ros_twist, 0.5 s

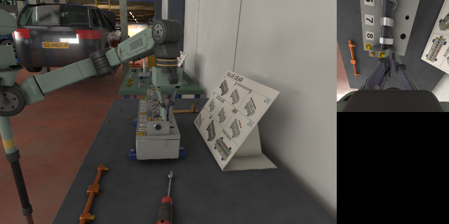R 780 -127 180, 0 0 -100, 99 16 0, 6. Base. Camera 729 -797 418, 8 94 -33, 100 -8 2

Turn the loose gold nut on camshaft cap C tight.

twist: {linear: {x: -0.001, y: -0.002, z: -0.001}, angular: {x: 0.01, y: -0.01, z: -2.17}}
gripper: {position: 0.000}
cmd_vel: {linear: {x: 0.000, y: 0.000}, angular: {z: 0.000}}
